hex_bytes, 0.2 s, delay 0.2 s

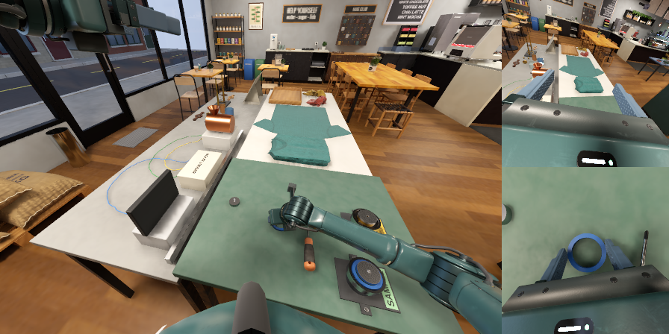R 110 547 383, -7 87 49, 99 1 11, 70. L -175 -5 375, 47 17 87, 88 -1 -47, 110. Base. Camera 570, 0 62 79, 100 0 0

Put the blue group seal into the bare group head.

84C9E66EE7A28078A773E800800800800800800000800800800
